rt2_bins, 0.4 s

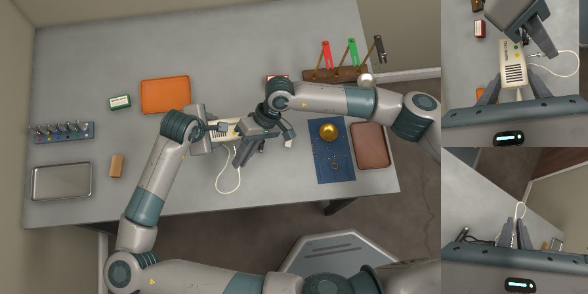R 469 350 125, -40 47 -79, -17 80 57, 12. L 562 404 163, 25 -29 -92, -97 -1 -26, 64. Camera 169 385 1227, 31 1 -95, -16 -99 -6

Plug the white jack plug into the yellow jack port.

0 136 128 129 129 127 130 255 128 128 128 128 128 128 148
